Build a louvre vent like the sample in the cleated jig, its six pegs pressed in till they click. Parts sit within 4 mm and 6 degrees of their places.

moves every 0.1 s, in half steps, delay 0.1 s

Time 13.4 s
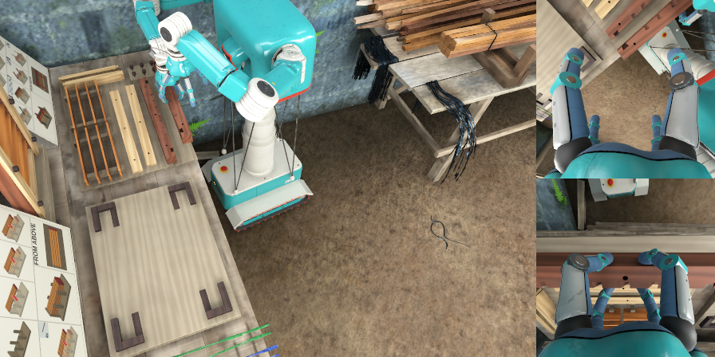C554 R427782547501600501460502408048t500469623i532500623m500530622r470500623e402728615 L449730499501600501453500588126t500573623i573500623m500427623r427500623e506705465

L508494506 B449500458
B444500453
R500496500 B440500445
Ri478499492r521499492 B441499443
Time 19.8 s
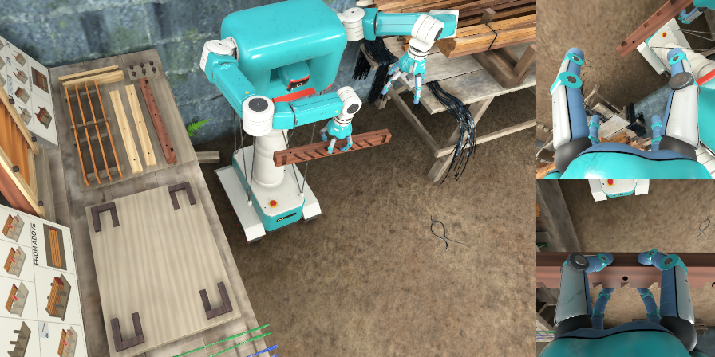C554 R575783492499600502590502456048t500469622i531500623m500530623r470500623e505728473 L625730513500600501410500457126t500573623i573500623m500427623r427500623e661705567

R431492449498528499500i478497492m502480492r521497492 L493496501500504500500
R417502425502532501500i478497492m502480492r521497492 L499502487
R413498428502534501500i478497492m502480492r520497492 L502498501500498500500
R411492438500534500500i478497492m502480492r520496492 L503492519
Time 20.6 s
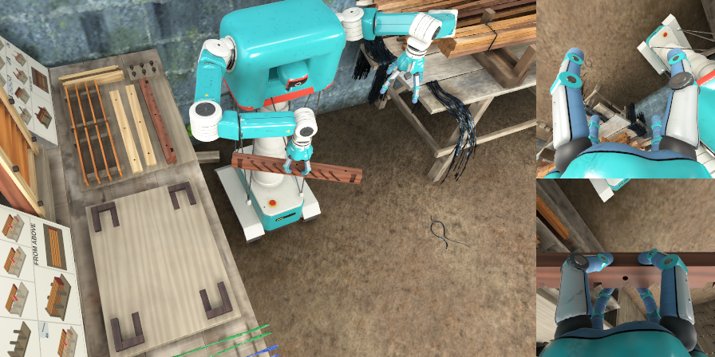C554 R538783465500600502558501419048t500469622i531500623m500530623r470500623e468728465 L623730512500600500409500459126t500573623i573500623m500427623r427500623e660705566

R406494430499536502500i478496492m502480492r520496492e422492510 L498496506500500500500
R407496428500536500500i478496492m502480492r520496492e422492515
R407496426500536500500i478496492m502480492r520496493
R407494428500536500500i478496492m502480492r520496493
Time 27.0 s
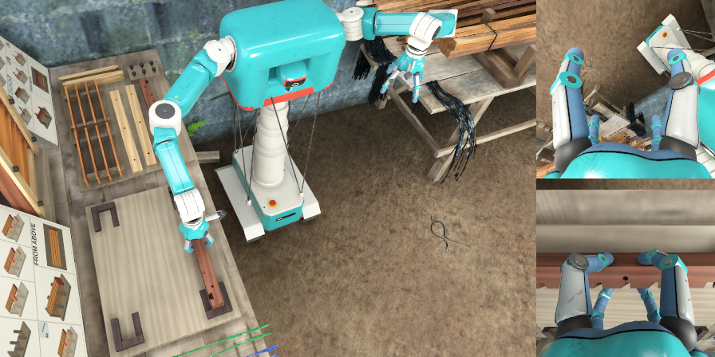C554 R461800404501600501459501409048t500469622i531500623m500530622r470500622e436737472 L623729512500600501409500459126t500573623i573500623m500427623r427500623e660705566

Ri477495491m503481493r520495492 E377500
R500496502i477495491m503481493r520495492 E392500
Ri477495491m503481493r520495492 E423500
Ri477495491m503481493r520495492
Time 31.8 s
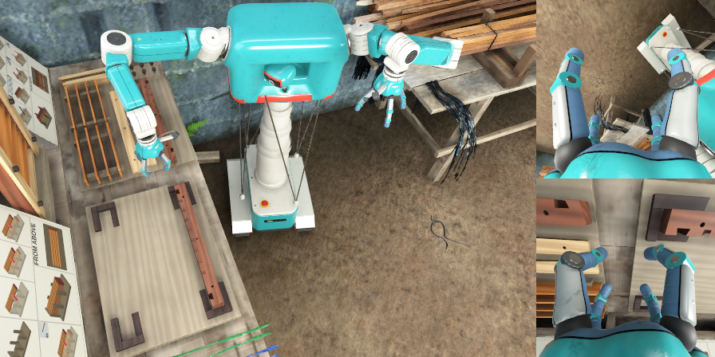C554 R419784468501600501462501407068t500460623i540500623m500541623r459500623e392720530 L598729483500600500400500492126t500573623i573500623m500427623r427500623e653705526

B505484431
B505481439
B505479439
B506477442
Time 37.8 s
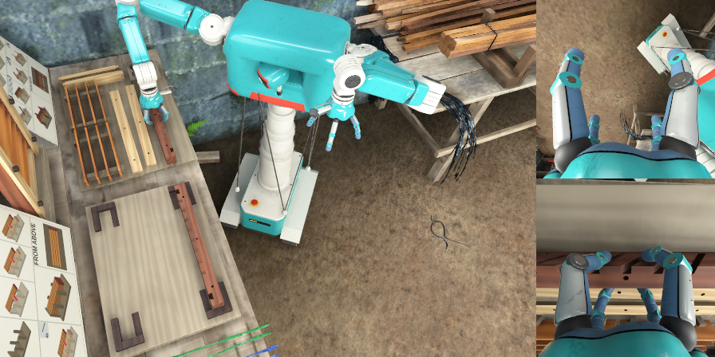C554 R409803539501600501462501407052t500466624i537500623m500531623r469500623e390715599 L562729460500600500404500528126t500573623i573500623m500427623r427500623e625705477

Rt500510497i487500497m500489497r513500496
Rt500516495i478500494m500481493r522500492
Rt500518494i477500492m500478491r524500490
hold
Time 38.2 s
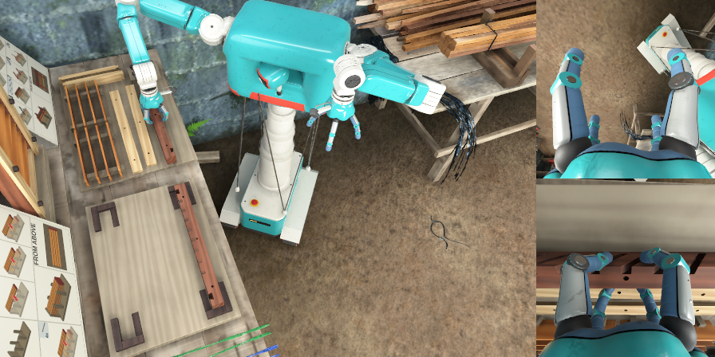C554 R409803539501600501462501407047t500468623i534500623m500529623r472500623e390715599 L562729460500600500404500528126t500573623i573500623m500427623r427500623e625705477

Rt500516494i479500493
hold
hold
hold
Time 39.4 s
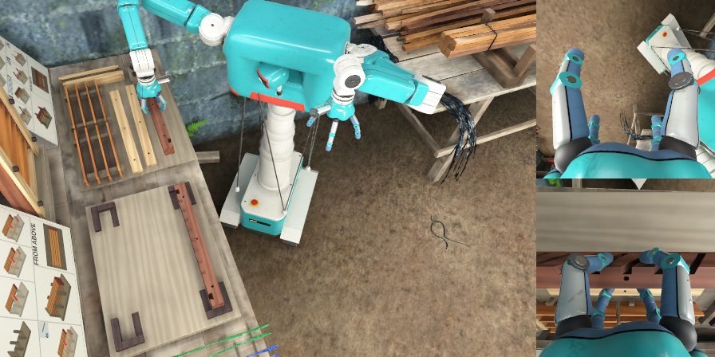C554 R409787537500600501462501408047t500468623i533500622m500529623r472500623e392710603 L562729460500600500404500528126t500573623i573500623m500427623r427500623e625705477

R516472408500514500500
R516488399500514500500e479542397
R518494409500512500500
R515494426500510500500
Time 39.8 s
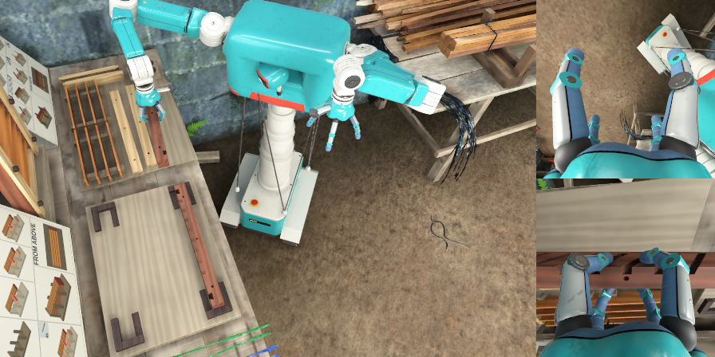C554 R412782518501600502453502412047t500469623i533500622m500529623r472500623e388717587 L562729460500600500404500528126t500573623i573500623m500427623r427500623e625705477

R509496450500508500500m499479491
R506496469
R503496486499502502500m499479491
R502494496m499479491
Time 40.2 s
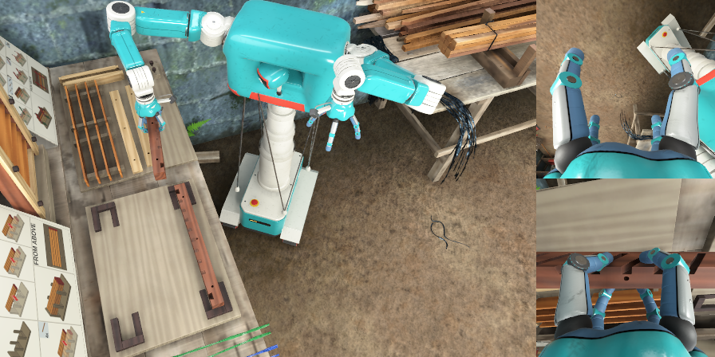C554 R414782508501600502449502414047t500469623i533500622m500529622r472500623e388722574 L562729460500600500404500528126t500573623i573500623m500427623r427500623e625705477

Rm499479491
R501494503498500499500m499479491
Rm498479491
Rm498479491
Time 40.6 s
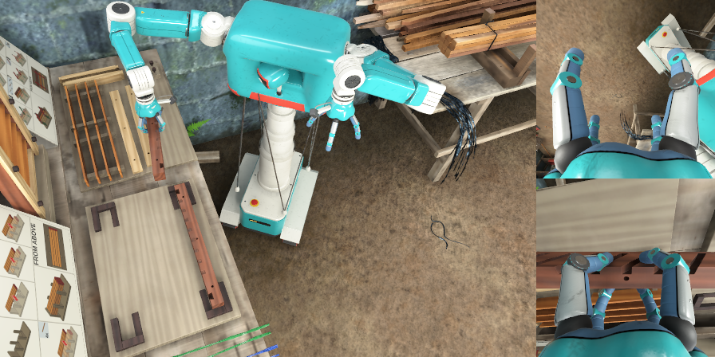C554 R414782507500600501449501414047t500469623i533500622m500529622r472500623e388722574 L562729460500600500404500528126t500573623i573500623m500427623r427500623e625705477

Rm498479491
Rt500515495m498479491 B508500506
Rm498479491 B521500516
Rm498479491 B533501530
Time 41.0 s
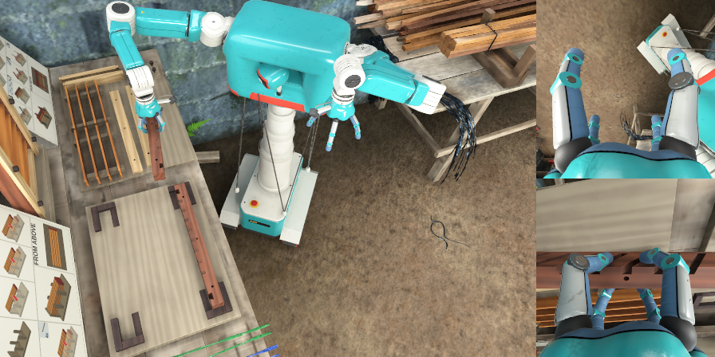C554 R414782506500600501449501414047t500468623i533500622m500529622r472500623e387722573 L561729459500600500404500528126t500573623i573500623m500427623r427500623e625705476

R500500491m498479491 B544502542
R504496498m498479491 L504498500 B554503550
R502496497m498479491 B559504549
Rm498479491 B561506547
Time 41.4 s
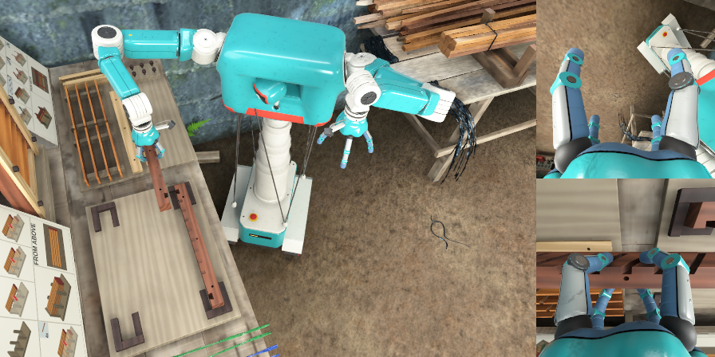C554 R418782471500600501460501408047t500468623i533500622m500529622r472500623e383722540 L570729443500600500401500516126t500573623i573500623m500427623r427500623e630705468

Rm498479491 B558507540
Rm498479491 B550508527
R499492507m498479491 L500496506 B541509510
Rm498479491 L497494506 B528509497
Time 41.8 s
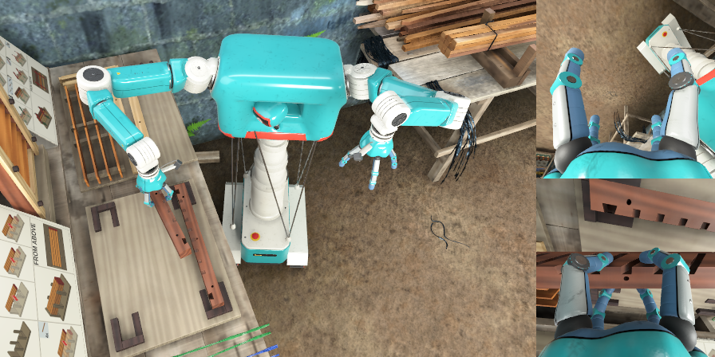C554 R429782431500600502475502403047t500468623i533500622m500529622r472500623e384722491 L584730427500600501400500500126t500573623i573500623m500427623r427500623e639705463

Rm498479491 B513510487
Rm497479491
Rm497479491 L497494511
Rm497479491
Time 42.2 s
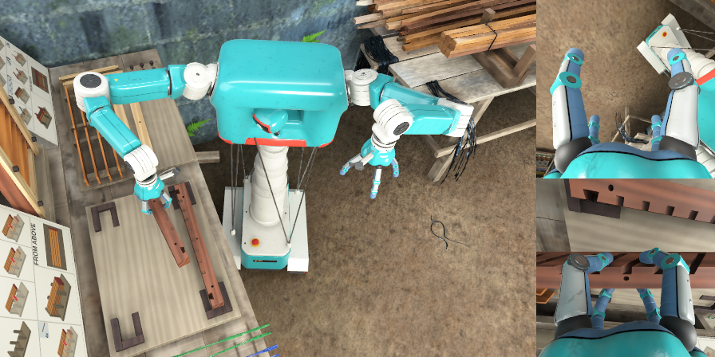C554 R428782427500600501474501403047t500468623i533500622m500529622r472500623e384722483 L582729421500600500400500501126t500573623i573500623m500427623r427500623e639705455

R501496499m497479491
Rm497479491
Rm497479491 L500496506
Rm497479491
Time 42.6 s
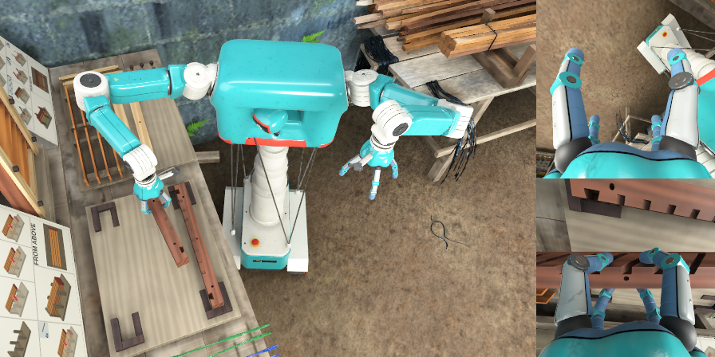C554 R427782427500600501474501404047t500468623i533500622m500529622r472500623e384722484 L582729421500600501400500502126t500573623i573500623m500427623r427500623e639705454

Rm497479491
Rm497479491
R501494501m497479491 B500500500
R507494490500502500500m497479490
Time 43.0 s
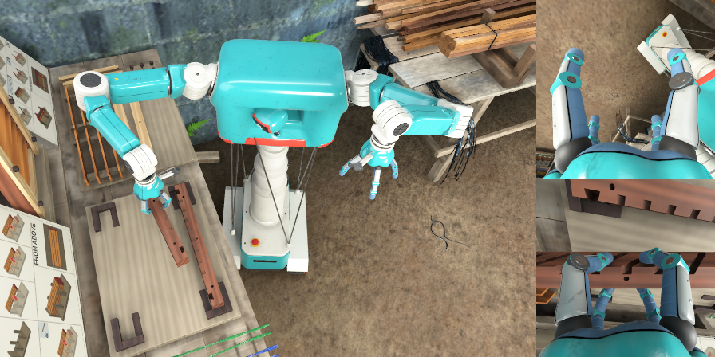C554 R427782427500600501474501404047t500468623i533500622m500529622r472500623e384722484 L582729421500600501400500502126t500573623i573500623m500427623r427500623e639705454

R515498467500504500500m497479490
R523498447499508501500m497479491
R532496433496510501500m497479491r522499491
R536500423497512500500m497479491r522499491
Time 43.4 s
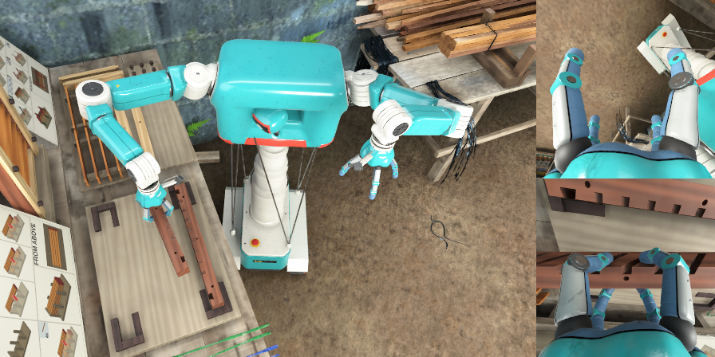C554 R431782418500600501470501405047t500468623i533500622m500528622r472500623e387724477 L582729421500600500400500502126t500573623i573500623m500427623r427500623e639705454

R536500420497512500500m496479491r522499491
R533498429499510501500m496479491r522499491
R527496443499508501500m496479491r522499491
R519496460497506500500m496479491r522499491
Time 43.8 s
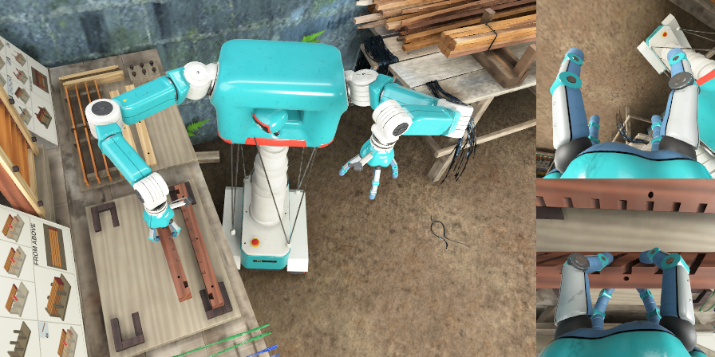C554 R438784402499600500462500407047t500468623i533500622m500528622r472500623e396729463 L582729421500600500400500502126t500573623i573500623m500427623r427500623e639705454

R511496474497504500500m496479491r522499491
R505496489m496479491r522499491
Ri480499493m496479491r522499491
R501494501i480499493m496479491r522499491
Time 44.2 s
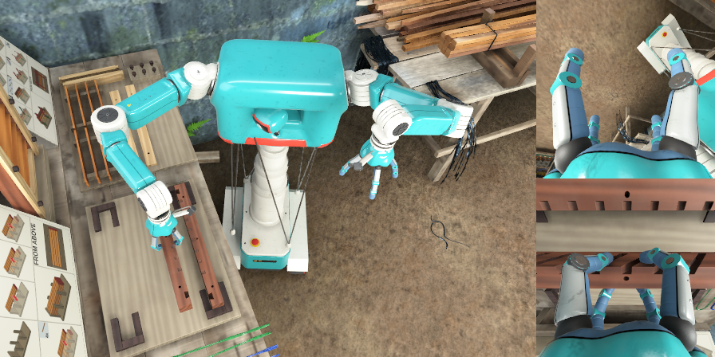C554 R440784397499600499460499408047t500468623i533500622m500528622r472500623e401730458 L582729421500600501400500502126t500573623i573500623m500427623r427500623e639705454

Ri480499493m496479491r522499491
Ri480499493m496479491r522499491
Ri480499493m496479490r522499490
Ri480499493m496479490r522499490
Ri480499493m496479490r522499490
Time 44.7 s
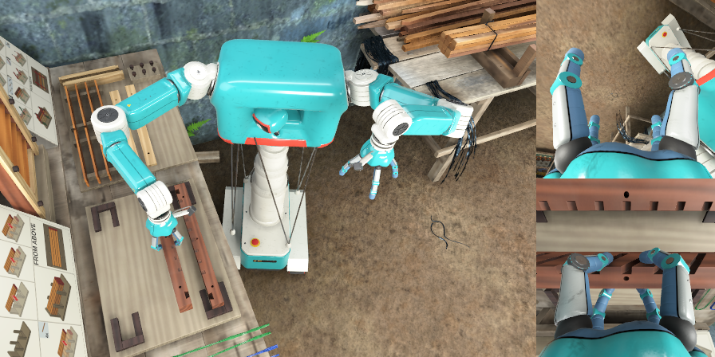C554 R441784397499600499460499408046t500468623i533500622m500528622r472500622e401730458 L582729421500600501400500502126t500573623i573500623m500427623r427500623e639705454

Ri480499493m496479491r522499491
Ri480499493m496479491r522499491
R499496501i480499493m496479491r522499491
R482496496i480499493m496479491r522499491
R457498486i480499493m496479491r522499491
R430500474i480499493m496479491r522499491
R409502467i480499493m496479491r522499491e496498501
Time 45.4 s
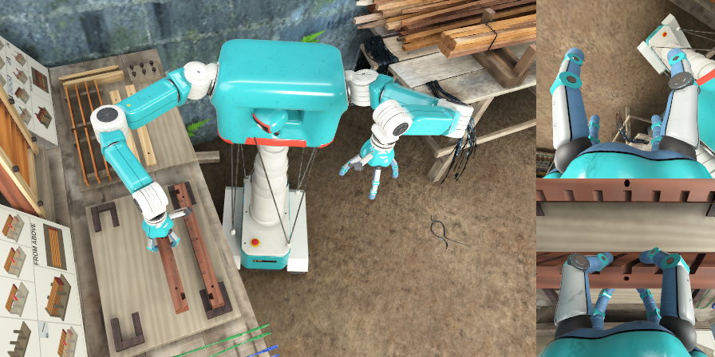C554 R436784395499600499460499408046t500468623i533500622m500528622r472500623e400730458 L582729421500600501400500502126t500573623i573500623m500427623r427500623e639705454

R399502463i480499493m496479491r522499491e499496501
R400500465500500500500i480499493m496479491r522499491
R409502467i480499493m496479491r522499491
R422502471i480499493m496479491r522499491
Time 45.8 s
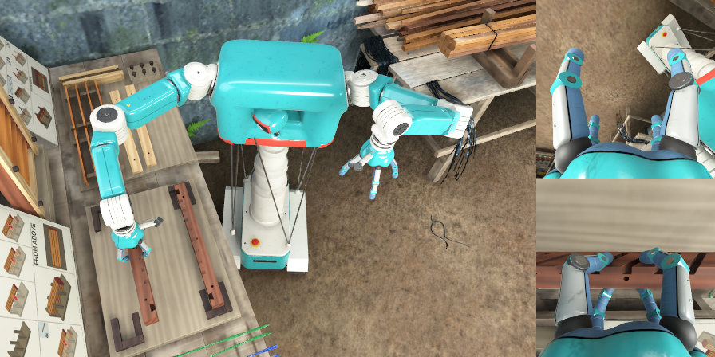C554 R416786387499600500460499408046t500468623i533500622m500528622r472500623e400731458 L582729421500600501400500502126t500573623i573500623m500427623r427500623e639705454

R440500478500500500500i480499493m496479491r522499491
R459496485i480499493m496479491r522499491
R479496493i480499494m496479491r522499491
Ri480499494m496479491r522499491
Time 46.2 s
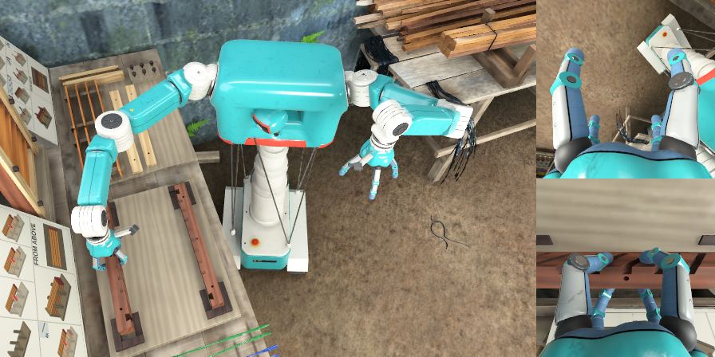C554 R402787382500600500460500408046t500468623i533500622m500528622r472500622e404733455 L582729421500600501400500502126t500573623i573500623m500427623r427500623e639705454

Ri480499494m496479491r522499491
Ri480499493m496479491r522499491
R500494503i480499493m496479491r522499491
Ri480499493m496479491r522499491
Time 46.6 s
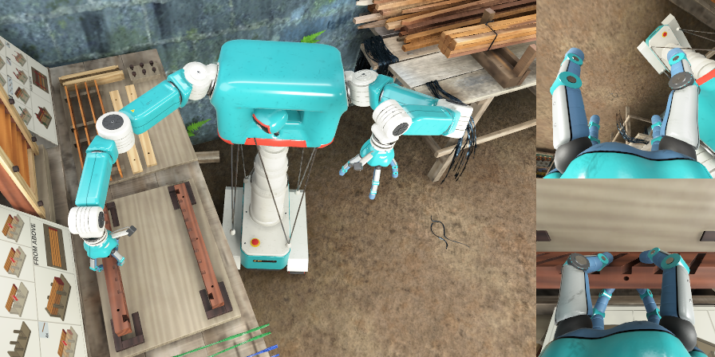C554 R401787382500600500460500408046t500468623i533500623m500528622r472500622e404733454 L582729421500600501400500502126t500573623i573500623m500427623r427500623e639705454

Ri480499493m496479491r522499491
Ri480499494m496479491r522499491
Ri480499494m496479491r522499491
Ri480499494m495479491r522499491
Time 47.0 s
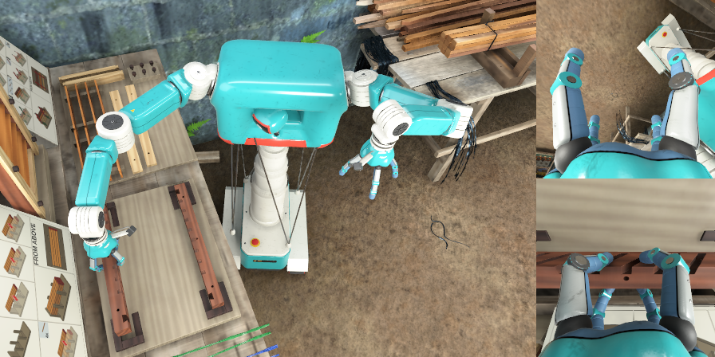C554 R401787382500600500460500408046t500468623i533500622m500528622r472500622e404733454 L582729421500600501400500502126t500573623i573500623m500427623r427500623e639705454

Ri480499493m495479491r522499491
Ri480499493m495479491r522499491
Ri480499493m495479491r522499491
Ri481499494m495479491r522499491
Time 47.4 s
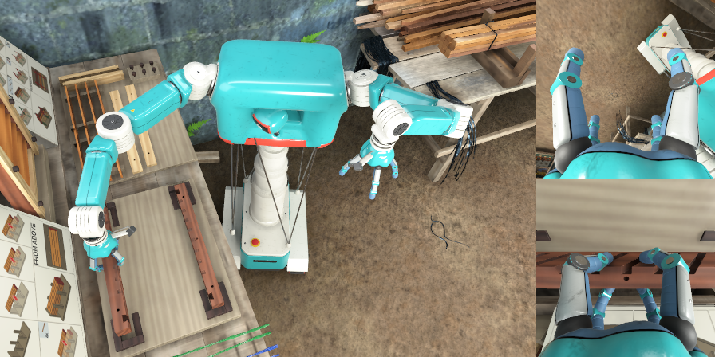C554 R401787382500600500460500408046t500468623i533500622m500528622r472500622e404733454 L582729421500600501400500502126t500573623i573500623m500427623r427500623e639705454

Ri481499494m495479491r522499491
Ri481499494m495479491r522499491
Ri481499494m495479491r522499491
Ri481499494m495479491r522499491
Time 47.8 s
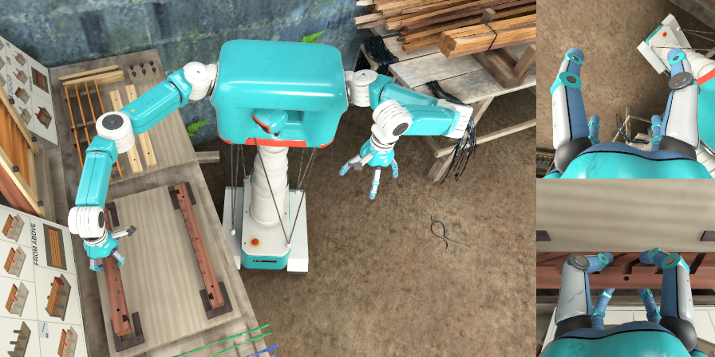C554 R401787382500600500460500408046t500468623i533500623m500528622r472500622e404733454 L582729421500600501400500502126t500573623i573500623m500427623r427500623e639705454

R503498503i481499494m495479491r522499491
R501510504503500500500i481499494m495479491r522499491
R501522504i481499494m495479491r522499491
R501528504i481499494m495479491r522499491
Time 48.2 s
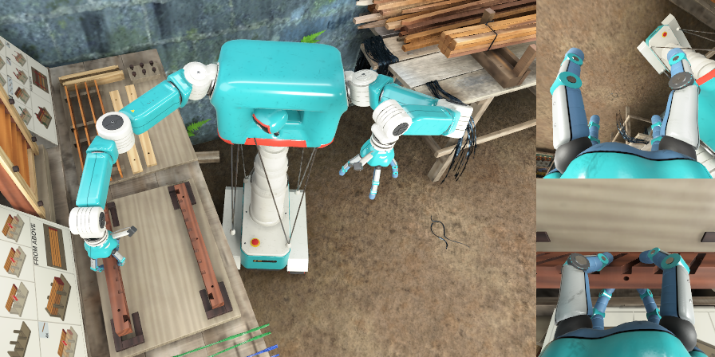C554 R401789382500600501460501408046t500468623i533500623m500528622r472500622e405733454 L582729421500600501400500502126t500573623i573500623m500427623r427500623e639705454

R500526506500500500500i481499494m495479491r522499491
R500520506501500501500i481499494m495479491r522499491
R501516504i481499494m495479491r522499491
R501510501503500500500i481499494m495479491r522499491
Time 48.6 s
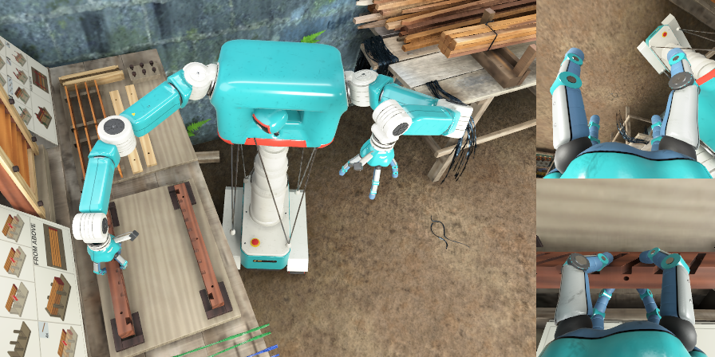C554 R401795383499600502460502408046t500468623i534500623m500528622r472500622e405737454 L582729421500600501400500502126t500573623i573500623m500427623r427500623e639705454

R500506500i481499494m495479491r522499491
R501500496i481499494m495479491r522499491
R503496494i481499494m495479491r522499491
R503498497497500500500i481499494m495479491r522499491
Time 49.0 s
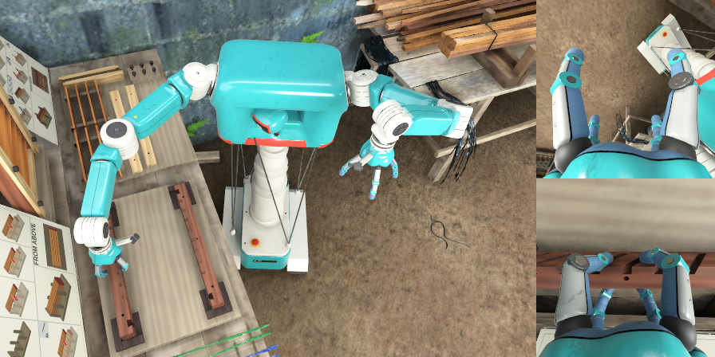C554 R402798382499600504460503409046t500468623i533500623m500528622r472500622e407738452 L582729421500600501400500502126t500573623i573500623m500427623r427500623e639705454

R499500501i481499494m495479491r522499491
R499500501496500499500i481499494m495479491r522499491
R499500501496500499500i481499494m495479491r522499491
R496498501i481499494m495479491r522498491
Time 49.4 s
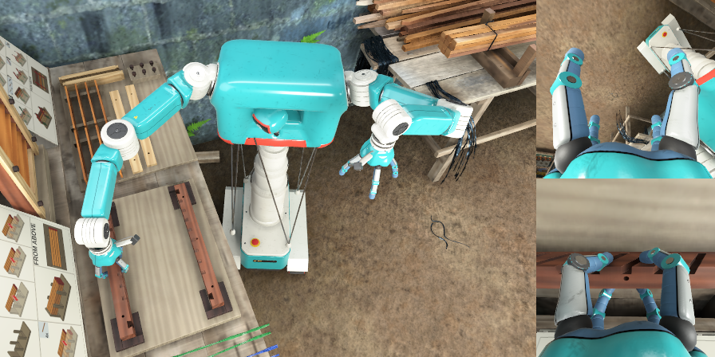C554 R402799382500600502460502408046t500468623i534500623m500528622r472500623e406739453 L582729421500600501400500502126t500573623i573500623m500427623r427500623e639705454

R494498500i481499494m495479491r522498491
R496500501i481499494m495479491r522498491
R500500503i481498494m495479491r523498490
R500502503i481498494m495479491r522498491
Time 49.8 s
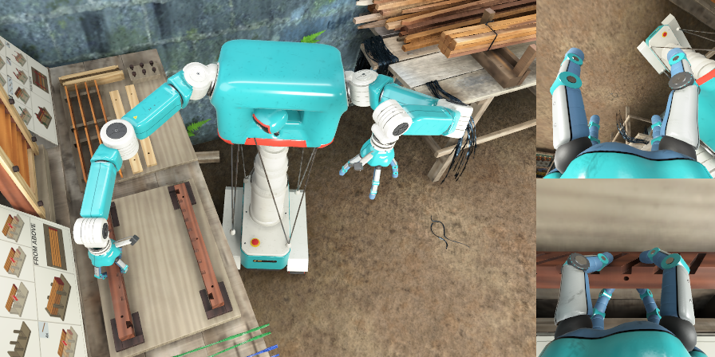C554 R401800382500600501460501408046t500468623i534500623m500528622r472500623e406739453 L582729421500600501400500502126t500573623i573500623m500427623r427500623e639705454

R500500503i481498494m495479491r521498491
Ri481498494m495479491r522498491
Ri481498494m495479491r521498491
Ri481498494m495479491r522498491
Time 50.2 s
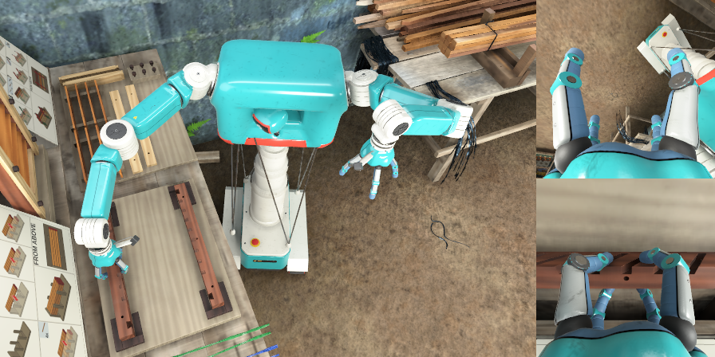C554 R401801382500600501460501408046t500468623i534500623m500528622r472500622e406740453 L582729421500600501400500502126t500573623i573500623m500427623r427500623e639705454

Ri481498494m495479491r522498491
R500500503t500508498i489499497m497488496r512499496
Rt500501500i499500500m500499500r501500500
Rt500499500i501500500m500501500r499500500
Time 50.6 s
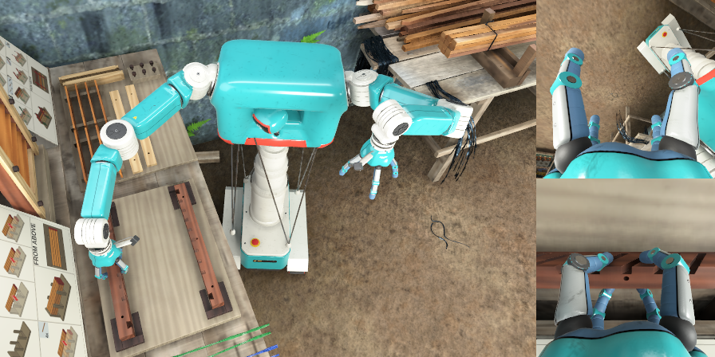C554 R401801382500600501460501408047t500468623i534500623m500528622r472500623e406740453 L582729421500600501400500502126t500573623i573500623m500427623r427500623e639705454

Rt500497500i502500500m500502500r498500500
Rt500496500i503500500m500503500r497500500
Rt500493500i507500500m500509500r490500500
Rt500492500i508500500m500511500r489500500
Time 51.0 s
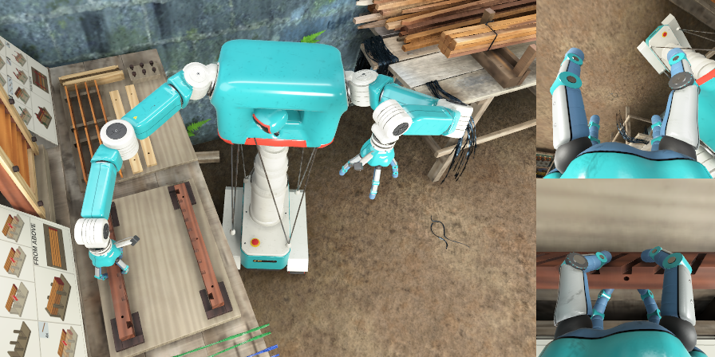C554 R401801382500600501460501408053t500465623i537500623m500531623r469500623e406740453 L582729421500600501400500502126t500573623i573500623m500427623r427500623e639705454

Ri504500500m500508500r492500500
Rt500498500i500500501m500504500
Rt500501500i498500500r499500500
R500484500
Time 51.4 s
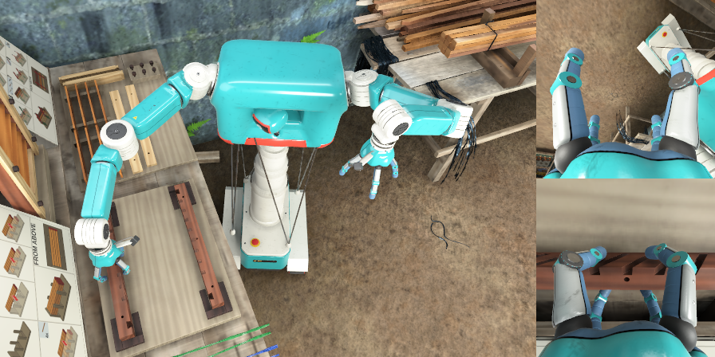C554 R401801382500600501460501408069t500458623i542500623m500541623r459500623e406740453 L582729421500600501400500502126t500573623i573500623m500427623r427500623e639705454

R501464501i499500500
R497438509500502500500
R492414523500506500500e473452522
R482416547500512500500
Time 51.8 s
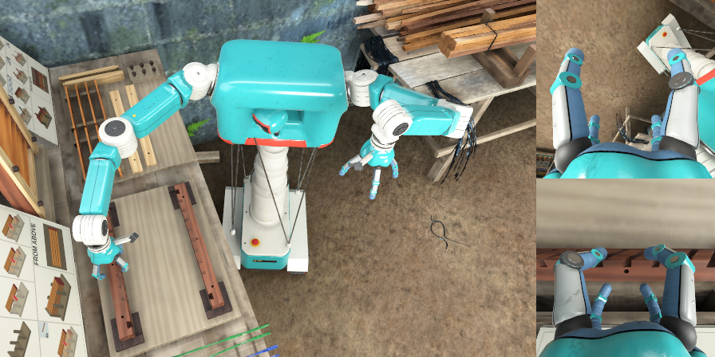C554 R401795382500600501459501409068t500459623i541500623m500541623r459500623e405737454 L582729421500600501400500502126t500573623i573500623m500427623r427500623e639705454

R467450583500522500500
R458486610500530500500
R454498617501532499500
R456498617501532499500
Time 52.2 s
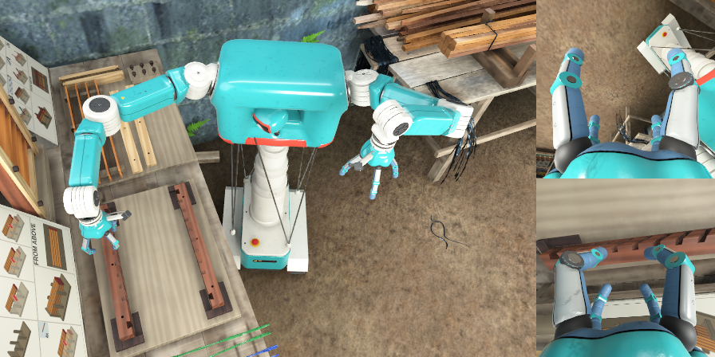C554 R395784398499600500446500416068t500459623i541500623m500541623r459500623e391729470 L582729421500600501400500502126t500573623i573500623m500427623r427500623e639705454

R456498617501530499500
R458498610500528500500
R463498592500526500500
R473496571501520499500
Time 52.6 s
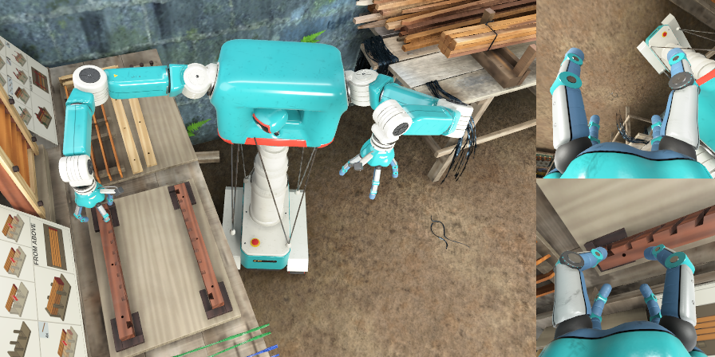C554 R385784422500600501429500430068t500459623i541500623m500541623r459500623e381722494 L582729421500600501400500502126t500573623i573500623m500427623r427500623e639705454

R481498548501512499500
R489498528500508500500
R496498513
hold
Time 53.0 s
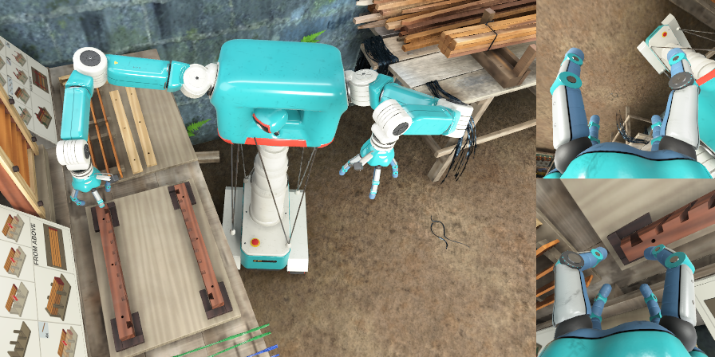C554 R381784433500600501421500438068t500459623i541500623m500541623r459500623e380716504 L582729421500600501400500502126t500573623i573500623m500427623r427500623e639705454

hold
hold
hold
B500500497
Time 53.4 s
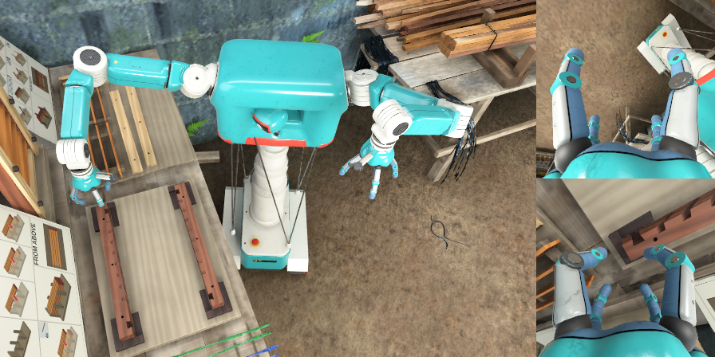C554 R381784434500600501421501439068t500459623i541500623m500541623r459500623e379716504 L582729421500600501400500502126t500573623i573500623m500427623r427500623e639705454

B498500489
B495500475
R497496506 L499496504 B493500460
L497496506 B491499448
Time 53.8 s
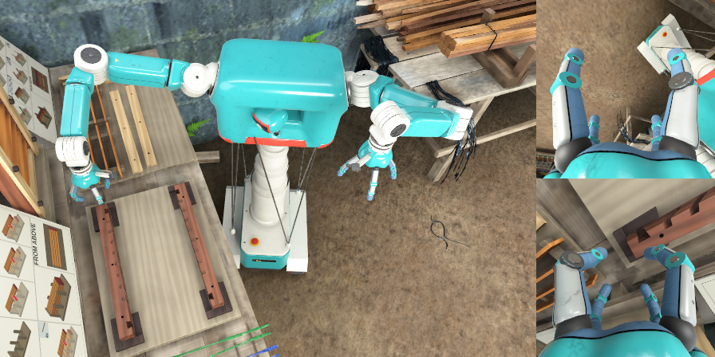C554 R379784438500600501419501441068t500459623i541500623m500541623r459500623e379716510 L580729420500600501400500505126t500573623i573500623m500427623r427500623e637705452

R500498503 L497498500 B490497438
R499500502 B488496427
B487495420
R501496503 B487492416
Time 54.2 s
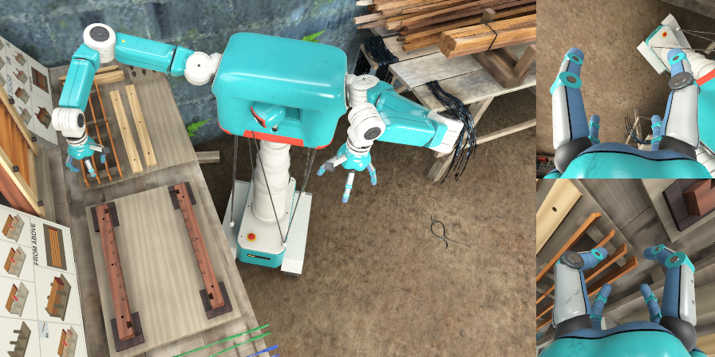C554 R369784467500600501411501454068t500459623i541500623m500541623r459500623e381716537 L564729417500600501402500520126t500573623i573500623m500427623r427500623e626705439

L498498499 B487491411
B488489410
B489487414
B491485423
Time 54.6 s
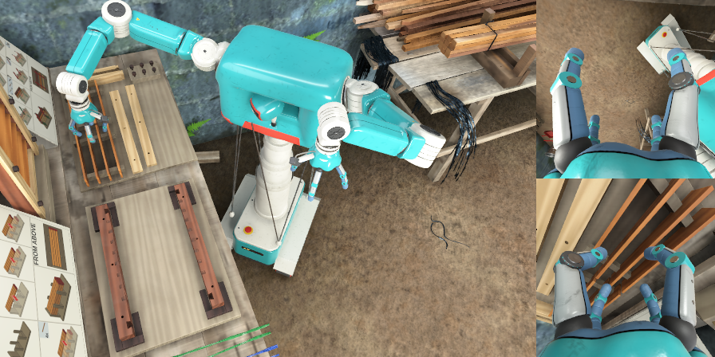C554 R363784504500600501404500472068t500459623i541500623m500541623r459500623e388716570 L545729417500600500408500539126t500573623i573500623m500427623r427500623e610705426

B493483434
B495482450
R501498498 L502498501 B497480468
R501498496
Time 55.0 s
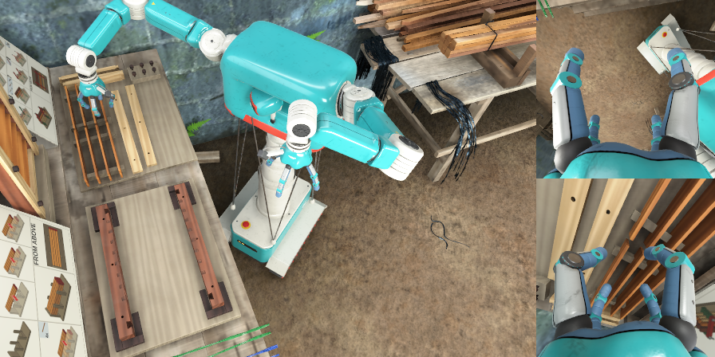C554 R363784533500600501401500488068t500459623i541500623m500541623r459500623e398716594 L528729417500600500415500553126t500573623i573500623m500427623r427500623e594705416

L502498498
R500498498 L504498501
hold
hold
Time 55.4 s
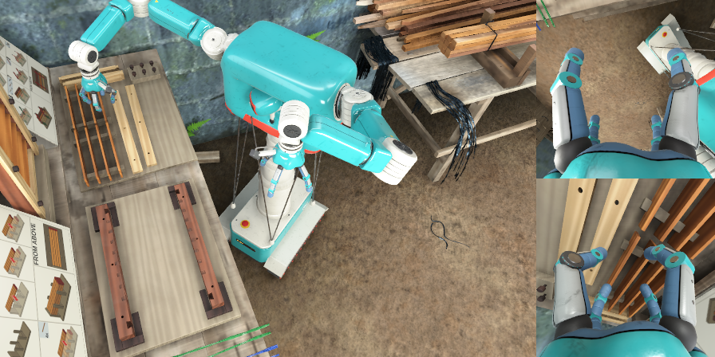C554 R363784537500600501400501491068t500459623i541500623m500541623r459500623e400716597 L525729417501600500417500556126t500573623i573500623m500427623r427500623e591705414

hold
R492498519500504500500t500507500i493500500m500494500r507500500 B500500500
R483500542500510500500t500504500i497500500m500497500r503500500
R472502566500518500500t500505499i492500499m500492499r508500499
